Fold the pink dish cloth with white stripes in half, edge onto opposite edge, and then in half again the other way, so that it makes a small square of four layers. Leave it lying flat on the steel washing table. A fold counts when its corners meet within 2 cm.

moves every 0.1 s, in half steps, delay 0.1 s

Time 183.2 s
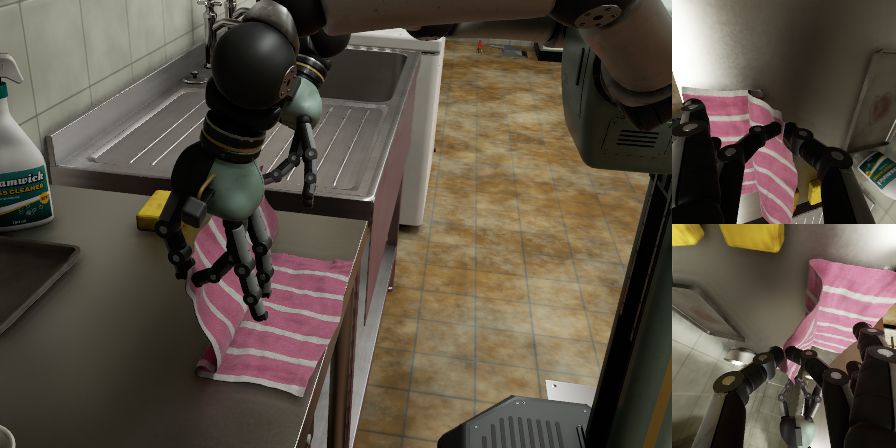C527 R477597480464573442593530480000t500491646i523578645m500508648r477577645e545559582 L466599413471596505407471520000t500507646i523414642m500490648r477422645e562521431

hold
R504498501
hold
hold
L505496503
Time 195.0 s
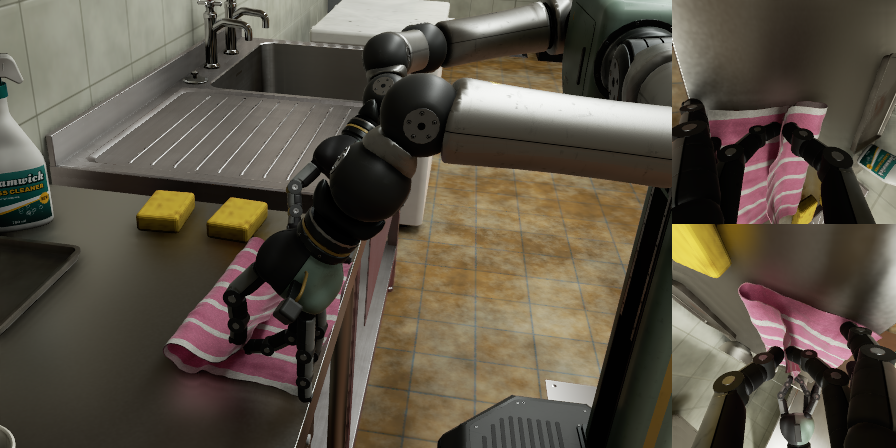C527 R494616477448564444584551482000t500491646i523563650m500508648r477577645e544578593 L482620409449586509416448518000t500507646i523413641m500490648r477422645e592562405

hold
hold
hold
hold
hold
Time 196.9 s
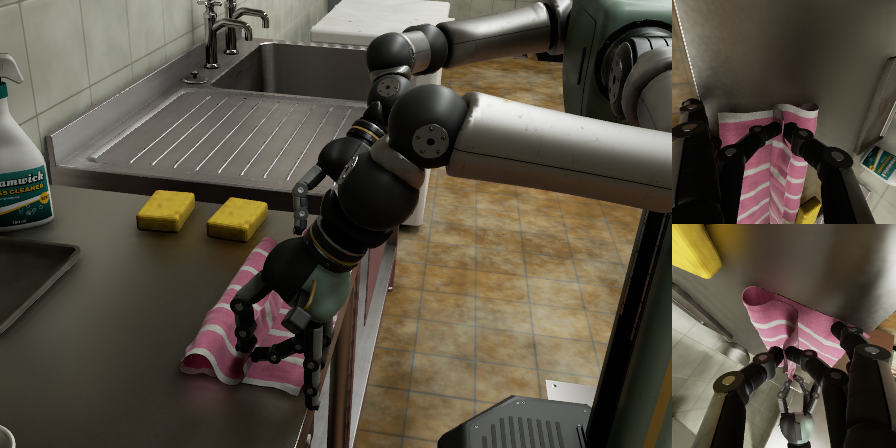C527 R495617477449565444584551483000t500491646i523558651m500508648r477577645e544578592 L483621409449586509416449518000t500507646i523413641m500490648r477423645e592564405

hold
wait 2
R500516498498502498500 L498498502499500494500e488422506
R498514498496502489500 L500496502497500485500e471366518
R498510498494500482500 L501492506495502478500
R500504500493500476500 L498490508494502472500
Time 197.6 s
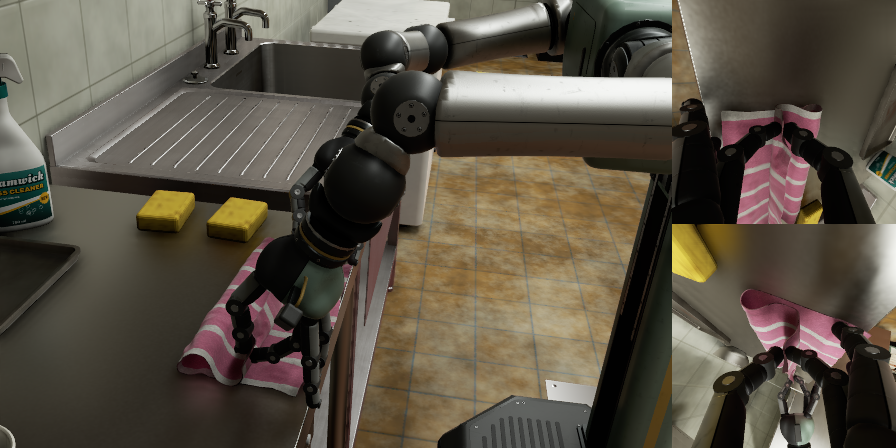C527 R494617476454568443588544481000t500491646i523559651m500508648r477577645e544578591 L483620408456590508412456519000t500507646i523413641m500490648r477422645e590549407

R502498502492500474500 L496490507494500470500
R502494502492500474500m500480491 L498492508494500470500
R508496502493500476500t500511495m500484493 L507496506493500476500
R523506497t500509496i500503498m500487495r500502499 L520508501495502487500
R534520493500500500500i500504498r500504498 L535518491500500500500
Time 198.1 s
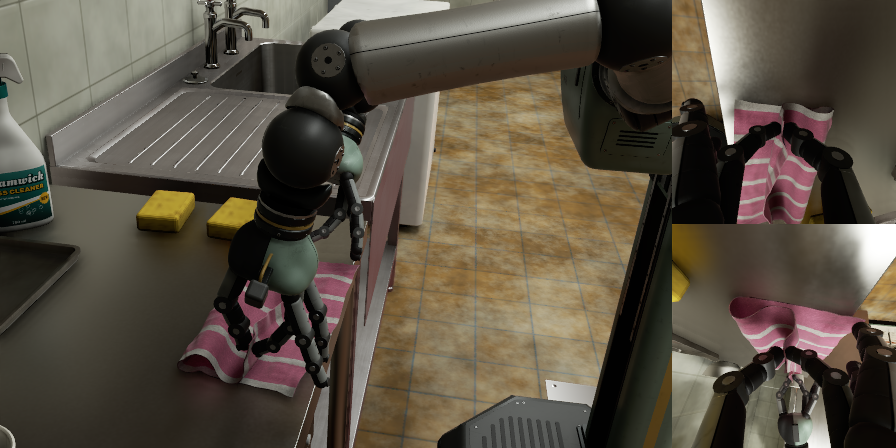C527 R496618476471574439596521480000t500491646i523577645m500508648r477578645e545578588 L484620409481598502404481521000t500507646i523413641m500490648r477422645e571529420

R539526492503502513500i500505497r500505498 L542520485503498513500
R538524494505500522500i500504498 L542522487505498522500
R530518496504500519500i500503498r500503498 L530516494503500521500
R518512500503500515500i500502499 L521510497502500517500
R512508503502500511500i500502499 L514508501502500511500e534564477
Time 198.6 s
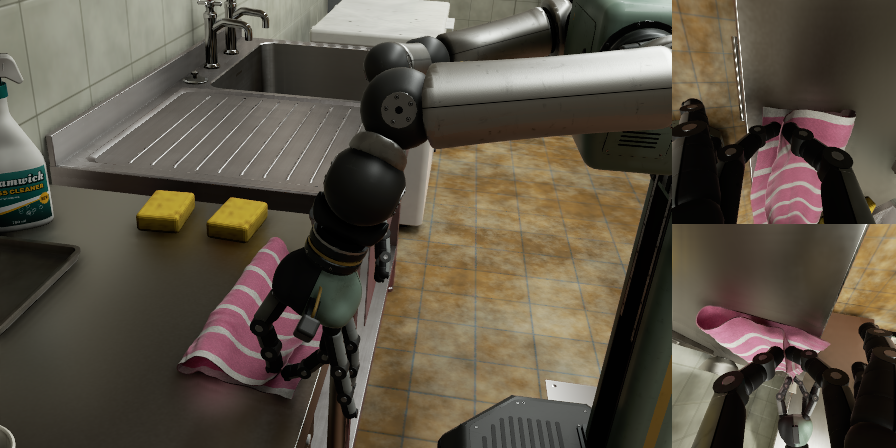C527 R504624474461571441592534480000t500491646i523582643m500508648r477583643e545583591 L491625406467594505408467520000t500507646i523413641m500490648r477422645e587541409

R506504501 Le512534490
Rr500501500
L503496503
hold
hold
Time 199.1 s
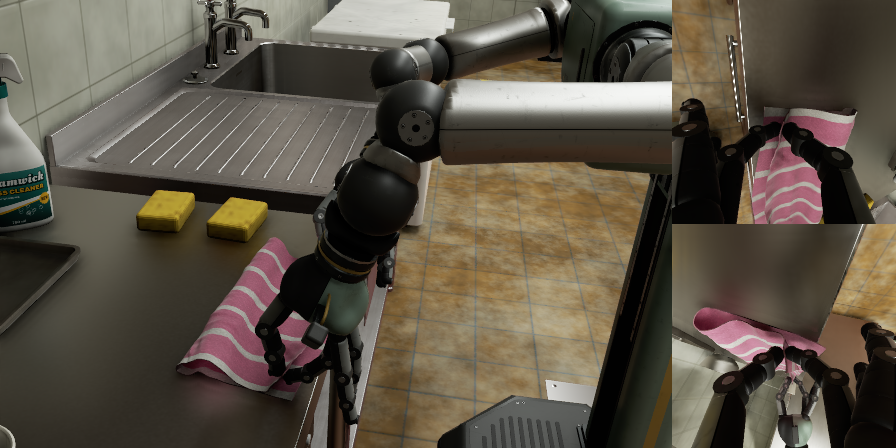C527 R504625474459570442591537480000t500491646i523584642m500508648r477584642e545584591 L492626407464593506409464520000t500507646i523413641m500490648r477422645e591549406

R504500501501500506500 L507500495501500504500e513512495
R506502501502500511500 L505502495502500511500e522514493
R510502500504500511500 L504500499501500513500
R510502502504500511500 L506500499502500511500
R508502502502500511500 L510504500504500511500
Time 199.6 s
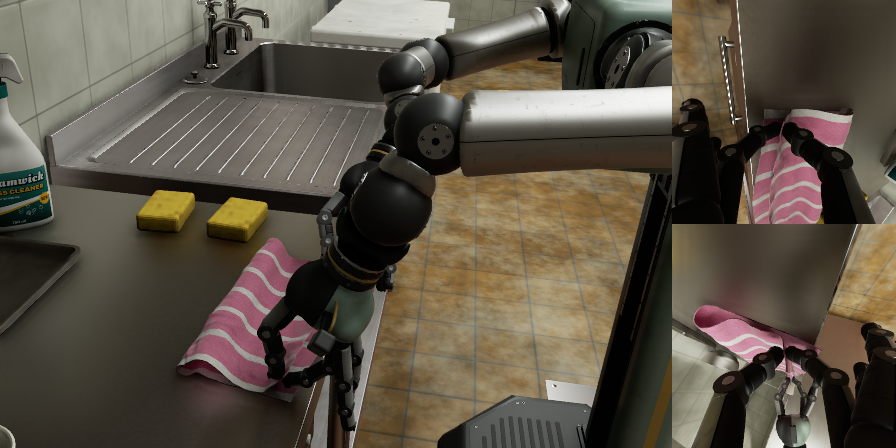C527 R505625474453568443588545481000t500491646i523584642m500508648r477584642e545584591 L492627406457590507412457519000t500507646i523413641m500490648r477422645e597547405

R506502501500500508500 L510504500502500509500
L506500501501500504500
hold
L502498500
hold
hold
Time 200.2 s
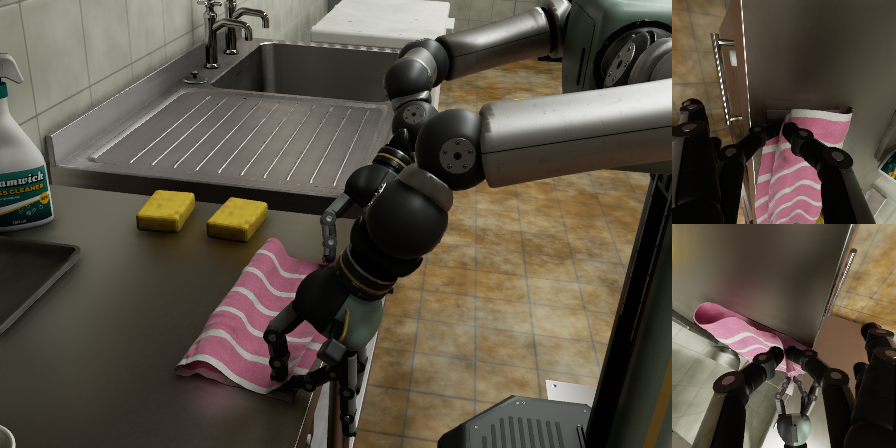C527 R506626474451566443586548481000t500491646i523584642m500508648r477584642e545585592 L493628406454588509414453519000t500507646i523413641m500490648r477422645e600544405

hold
L503494503
R502498502
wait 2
R502496502t500508496i500501500m500488495r500501500 Lt500486494i500497498m500521490
Rt500498499i500506497m500500498r500506497 L503496503t500499497i500496497m500508495r500493496
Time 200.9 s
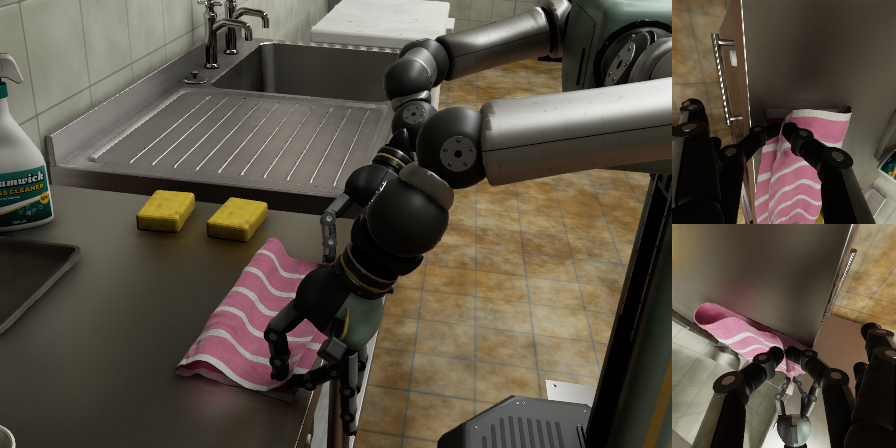C527 R506626474451566443586548481000t500491646i523584642m500508648r477584642e545584592 L493627406454588509414453519000t500507646i523413641m500490648r477422645e600544405

R503496503t500480500i500513491m500518500r500513491 L504494501t500520500i500489492m500486499r500486492
R506494501t500471499i500514490m500530499r500512491 L506494501t500531499m500472499r500482489
Rt500472499i500513490m500528500r500511492 L506494501t500532500m500470500r500483489
R504494501m500518499r500508493 L506494501t500521499r500487490
R506498501m500514500 L506494501i500496496m500491499
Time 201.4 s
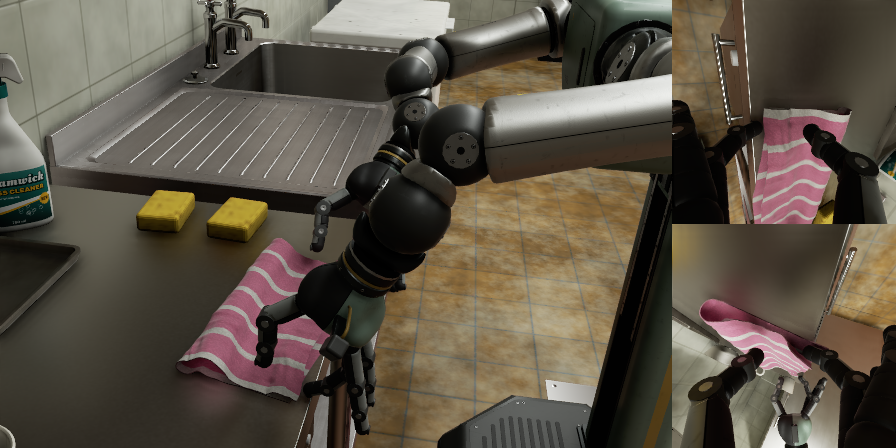C527 R506624474451566443586548481049t500464646i523601630m500531646r477600631e545584592 L493626406454588509414453519054t500536646i523403634m500465647r477401632e600543406

R508498500m500513499 L506496501i500496496m500495500
R508496500m500507500 L508496502m500496500
R508494500m500501500 L510494500i500493494m500499500
R510494500m500497500 L512492501
R512492501m500497500 L512492501i500496496m500501500
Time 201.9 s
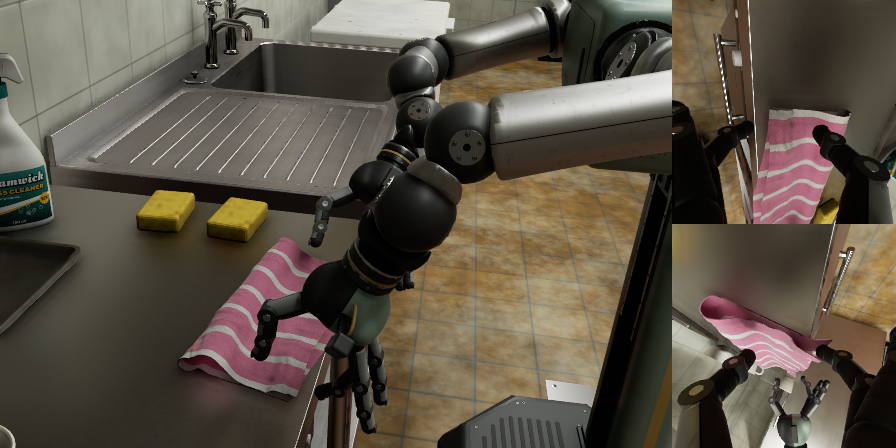C527 R508624473451566443586548481063t500460645i523602629m500541646r477602629e545584591 L495625406454588508414453519063t500540645i523399631m500460647r477398629e602541406

R510490500 L510488500
R511486498 L510486500
L508490500i500499499
hold
hold
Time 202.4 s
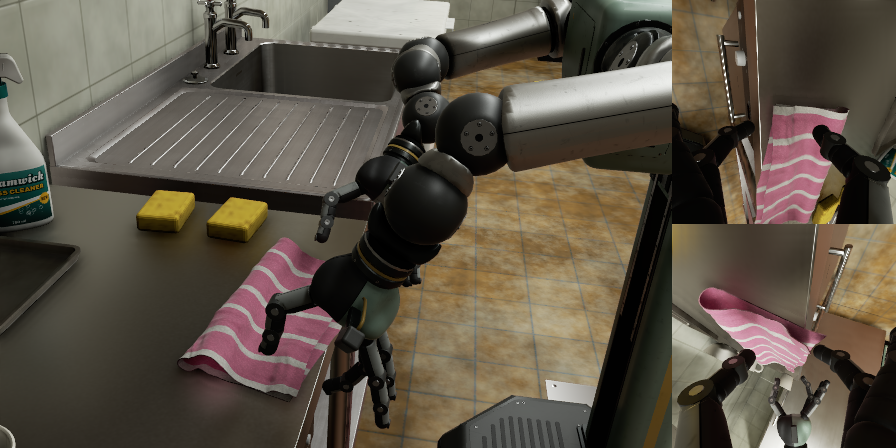C527 R509622473451566443586548481062t500460645i523602629m500539646r477602629e545583591 L496623405454588509414453519062t500541645i523397629m500461647r477398629e603539406

hold
hold
R499490504499500494500t500498500m500501500 L495488505497500493500t500502500m500498500
R493482505497500485500t500494500m500505500 L488480510495500485500t500506500m500495500
R489480504496500483500t500491500m500508500 L488480506496500483500t500509500m500492500
R491484502496500483500t500489500m500511500r500500501 L492484506496500483500t500511500m500490500
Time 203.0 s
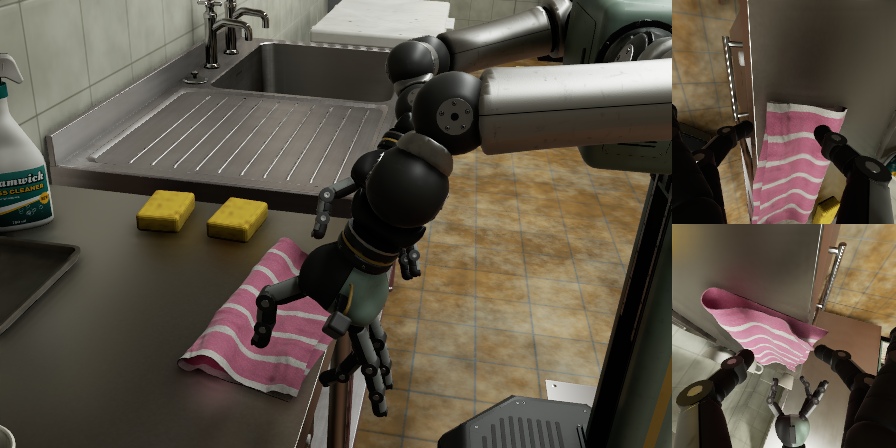C527 R508620473457569442590540481069t500456645i523602629m500543646r477602629e545582590 L494621406462592507410461520070t500545645i523397629m500457647r477397629e596543406

R496484501497500485500m500508500 L494486507497500485500e452488514
R495484503497500487500 L496484507497500487500
R495484503497500487500 L492482510497500487500
R488484506496502483500 L482484516496504481500
R480486506493506476500 L475490519494506474500
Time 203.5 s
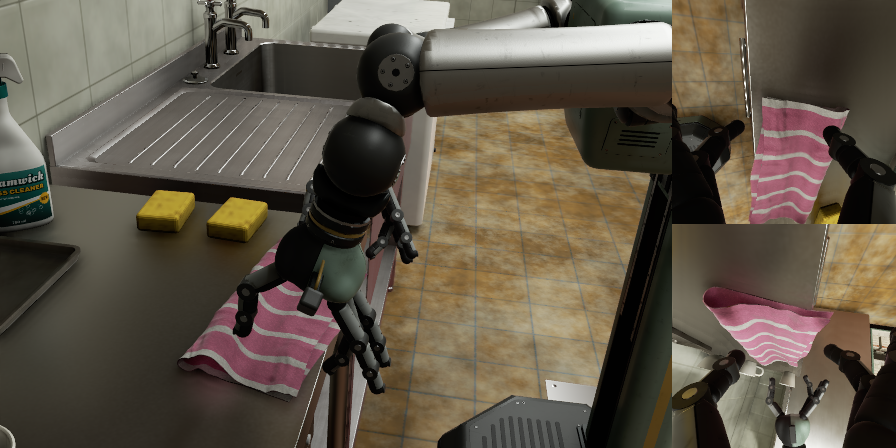C527 R506616473467573440595525479085t500448645i523602629m500551646r477602630e545580588 L492617407477597504405476521085t500552645i523397629m500450647r477397629e582532414

R474494508492510472500r500500499 L468496524493510470500
R471502510492512472500 L466504523491512469500
R474510508493510476500r500501499 L471514520493512476500
R480518508496506483500r500504496 L478522518496510483500
R486532507498504491500r500504496 L481534512496504489500
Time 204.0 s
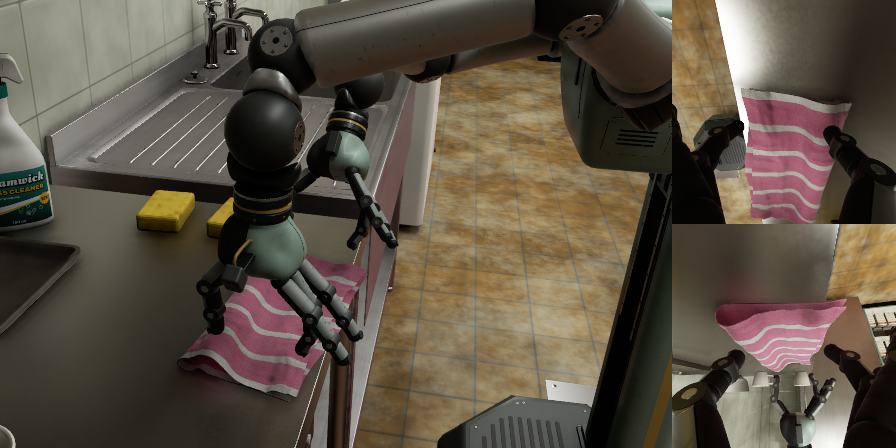C527 R498618475480576438595501470085t500448645i523602629m500551646r477600632e546579585 L483620412501600498405501531085t500553645i523397629m500450647r477397629e555526435

R488546508 L484546509
R490542508r500502498 L488542508
R494528507 L491528504
R497514505 L497512503
R501504504 L502502502
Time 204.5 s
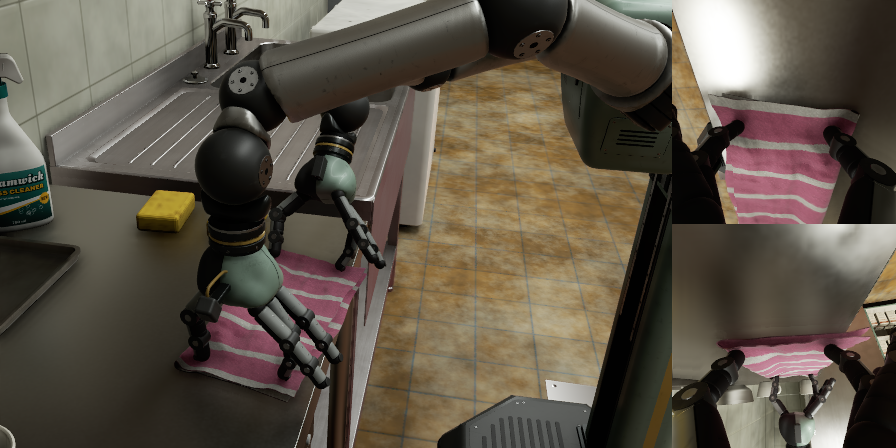C527 R495627476480576437595500469085t500448645i523602629m500551646r477599632e546583586 L479629414503600497405503531085t500552645i523397629m500450647r477397629e549531438

L504502501
hold
hold
R502500498 L504502501
R500502498
R500502498
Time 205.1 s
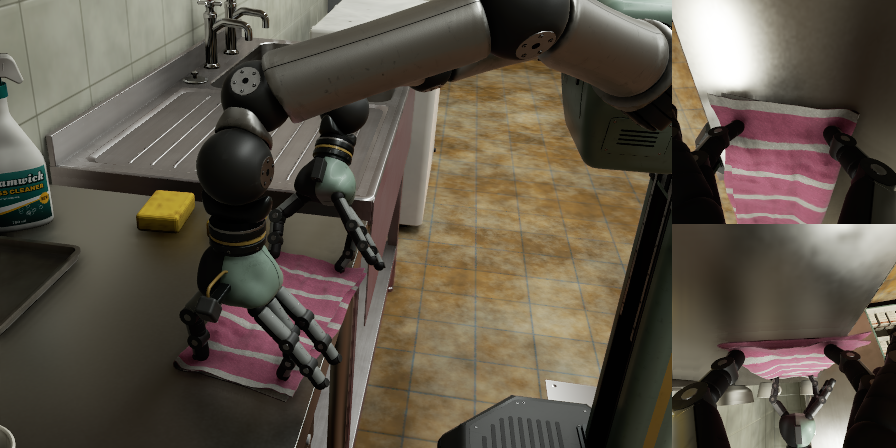C527 R495628476480575437595500469085t500448645i523602629m500551646r477599632e547583585 L479629414502600497405503531085t500552645i523397629m500449647r477397629e549532438

L504504501
R502502500
hold
hold
R501484504t500503500m500497500 L504484501t500496500m500503500
R502466509t500507500m500493500 L506464501t500493500m500506500
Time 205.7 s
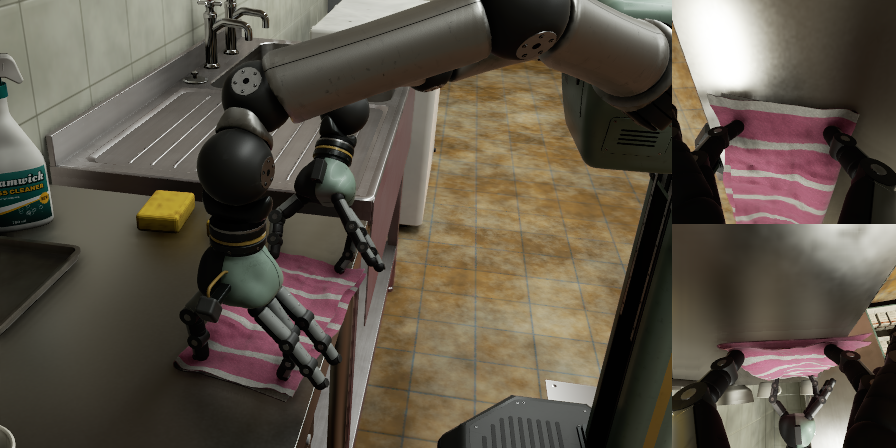C527 R495627476480576438595500469085t500448645i523602629m500551646r477599632e546583585 L479628413502600497405503531085t500552645i523397629m500450647r477397629e549531438

R503452513t500510500m500490500 L505450505500496500500t500489500m500509500
R505450515t500510500m500489500 L508448510500490500500t500495500i500501501m500509500r500500501
R501462513498498500500t500508500m500489500 L509462514500482500500t500482498i500504504m500529495r500503503
R498478510498496500500t500506500m500489500 L508478518500476500500t500504500i500500501m500501500r500500501
R493488511500496500500t500505500m500495500 L510490521500470498500t500502500m500498500
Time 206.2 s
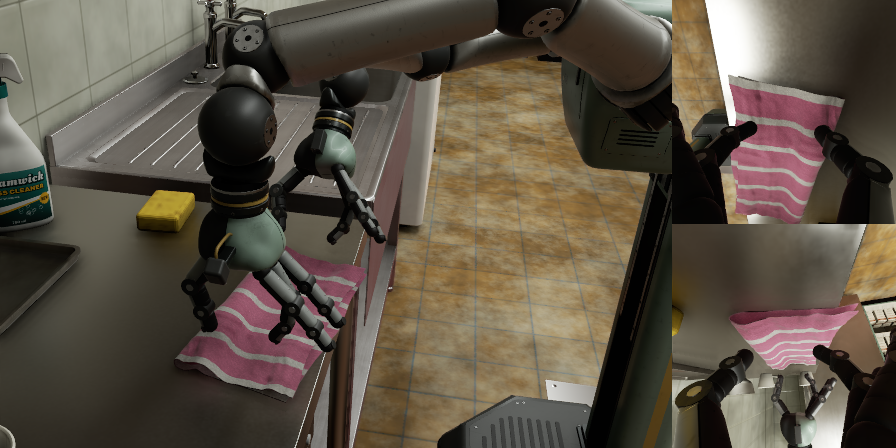C527 R495617479481575437596499471059t500459645i523602629m500536646r477599632e545578587 L480618416502600498402503519050t500538645i523399630m500471645r477398630e551526439

R493488511500496500500t500504500m500495500 L509490523500466500500t500503501m500490502
R493488511500496500500t500505500 L511490523500466500500t500498500i500498498
R495488513500496502500t500505500 L511488523500466500500r500498498
R495488511500496502500t500505500m500499500 L511490525500466500500
R493488513500496500500t500506499i500500501m500490498 L509490523500466500500
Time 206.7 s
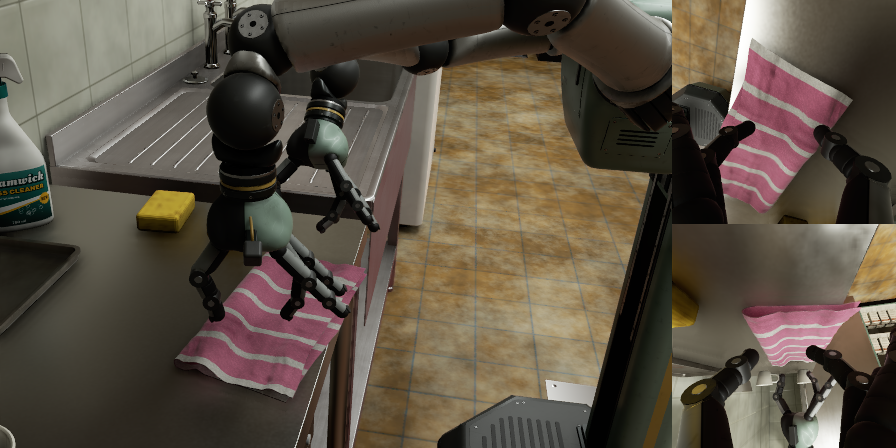C527 R492614481483575436597500474048t500465645i523602629m500531647r477599632e544575588 L482616422503600499401503486062t500541645i523399631m500461647r477399631e553525437

R493488511500496500500t500517496i500495504m500474492r500500499 L509490523500466500500
R495488511500496500500t500502500i500499500m500498500r500503497 L511490525500466500500
R495490513500496500500t500498501i500501499m500509502 L511490523500466500500
R495490513500496500500i500502498r500507494 L513492523500466498500
R495490513t500496501i500503498 L511494523500466498500e499498504
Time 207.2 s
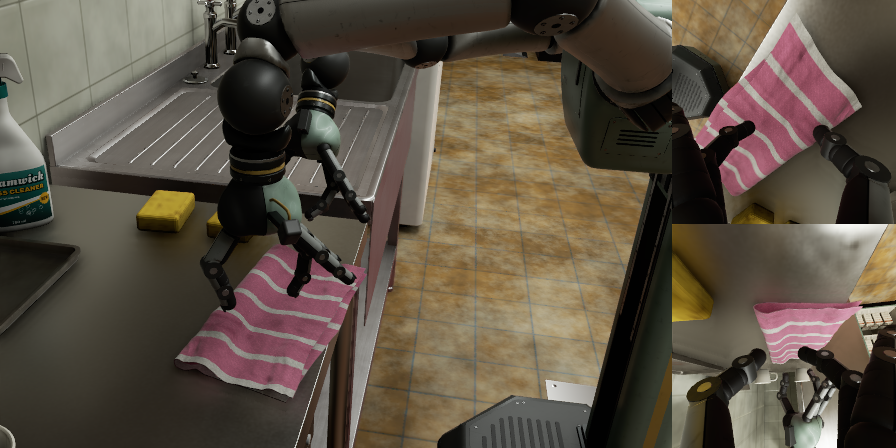C527 R490612484486575436598500478040t500470645i523599633m500527646r477599633e544572589 L484614428504600499411503455062t500541645i523399631m500461647r477399631e555524436

R495492515i500504496r500504496 L512498521500466500500e501494504
R495494515i500504496 L512498521500466500500e501492504
R497494514i500503497 L512498521500466500500
R497494514 L512500519500466500500
R496496516i500501499 L512502519500466500500e500502498
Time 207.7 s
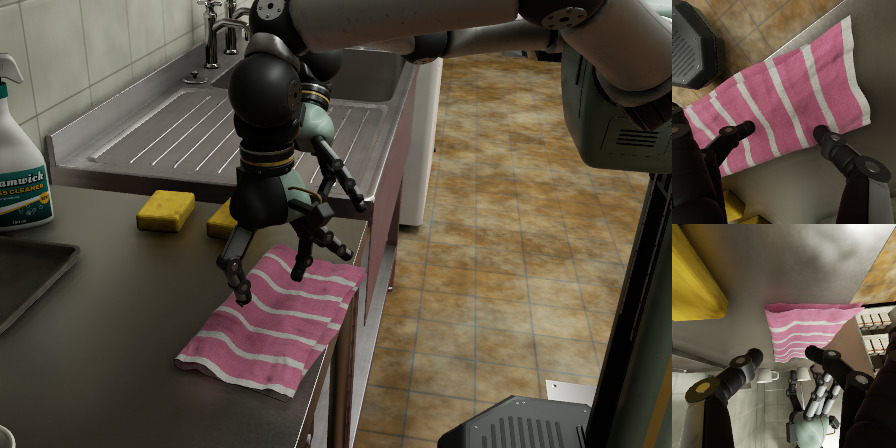C527 R488611487486575436598500479044t500468645i523602630m500530646r477602629e543571590 L486614433504600500428503431062t500541645i523399631m500461647r477399631e557523435

R495494515 L512500519500466500500e502494502
R495494515 L512498521500466500500
R496494516 L512498521500466500500
R497494514 L512500519500468500500
R497494512 L511500517500472500500e500500500
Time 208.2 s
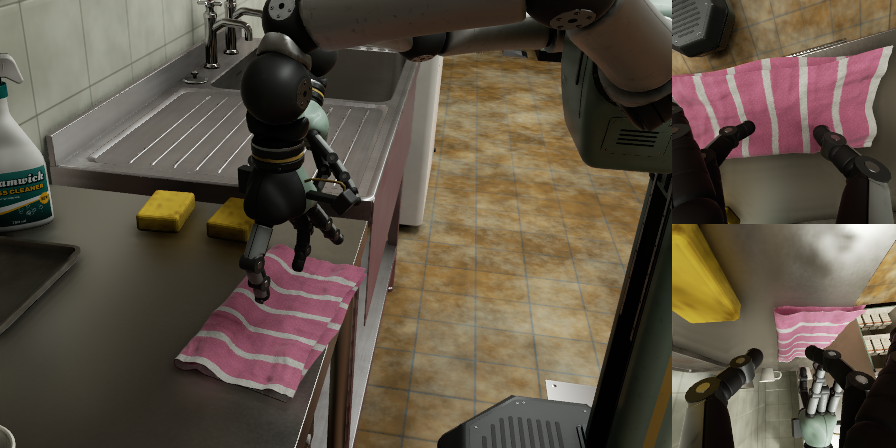C527 R485610491486575436598500478044t500468645i523602629m500530646r477603629e543570592 L489615438504600501456502410062t500541645i523399631m500461647r477399631e559523433

R498496510 L509498514502476500500e501492506
R500496508 L508498512502484500500
R501496506 L506498508500490500500
hold
L503498503500498500500
